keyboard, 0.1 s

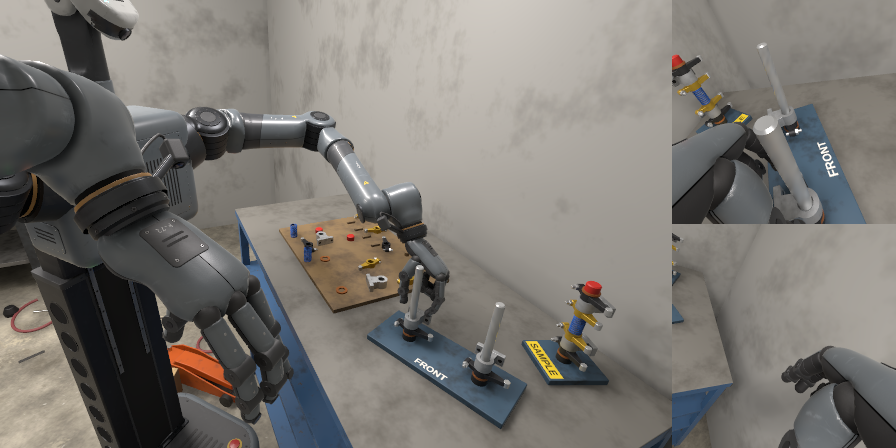R -96 255 249, 0 100 0, 90 0 -44, 96, tips 17 -13 122, 29 106 123, 6 107 125, -18 107 121. L 188 490 627, -23 95 -20, -85 -9 53, 25, tips 17 -19 123, 26 -76 124, 6 -44 69, -13 -41 61. Base. Camera 586, 1 44 90, 100 -3 0

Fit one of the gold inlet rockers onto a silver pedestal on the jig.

L> d8 r4 w17 middle 0 0 1
